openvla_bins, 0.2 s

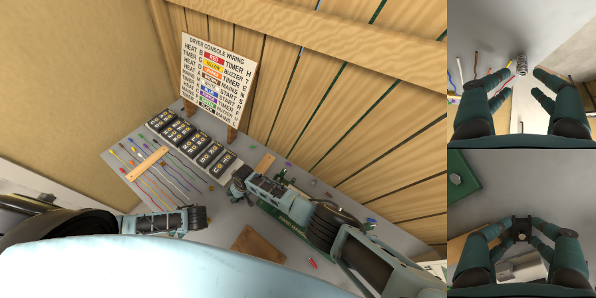R 73 222 804, -1 55 83, -89 38 -26, 26, tips 19 -21 130, 19 22 131, -19 22 131, -19 -21 131. L -196 311 708, -50 40 77, -16 83 -54, 34, tips 19 25 131, 19 -25 131, -19 -25 131, -19 25 131. Base. Camera 1617, 0 -55 -84

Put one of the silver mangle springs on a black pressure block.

128 128 128 128 128 128 26 128 128 128 128 128 128 128 128 128 128 128 128 126 129 131 128 127 128 51 128 126 128 128 130 128 128 130 128 128 126 128 128 128 128
